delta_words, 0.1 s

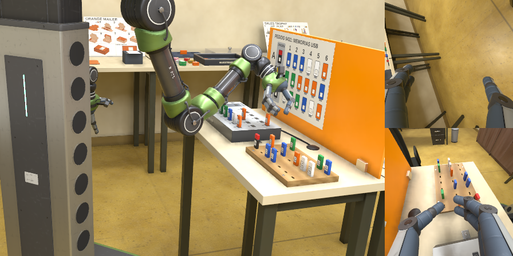R 313 374 1365, 11 63 -77, -98 -8 -21, 17, tips 0 -18 145, 12 17 147, -12 17 146. L -371 563 1813, 27 69 67, -26 72 -64, 126, tips 0 75 145, 12 -74 147, -12 -74 147. Base. Camera 1263, 2 31 95, 100 -5 0

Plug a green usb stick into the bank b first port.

R right 27 down 6 near 58 tipnear 1 tipleft 1t500500500i500500500m500500500 L right 0 B500500500
